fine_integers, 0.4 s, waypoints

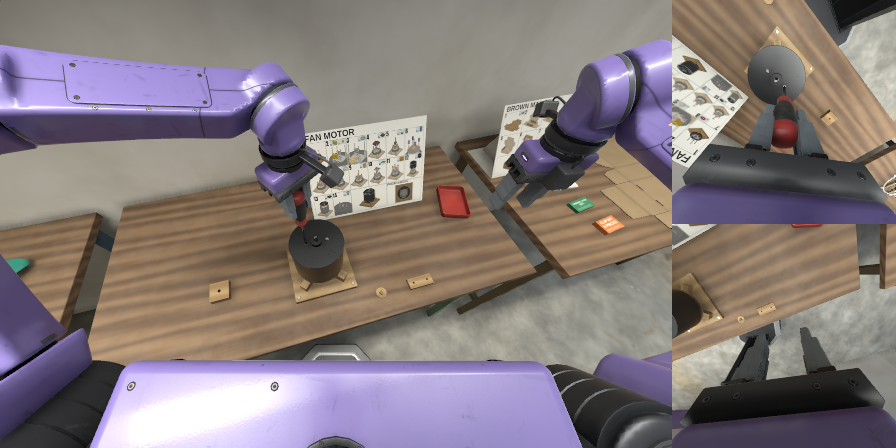R 405 -340 362, -1 0 -100, 7 -100 0, 46. L 405 78 340, 0 -1 -100, -74 67 -1, 29. Base. Head 0 57. Camera 119 0 719, 54 0 -84, 0 -100 0
40545,-33973,36168,31385,1091,-111,4553,40492,7758,34041,12711,-28698,176,2887,0,0,0,17,10014

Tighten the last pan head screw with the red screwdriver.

40605,-33943,36163,31381,1090,-119,4553,40417,7838,33631,-4604,-30993,118,0,-5,-2,0,20,9991
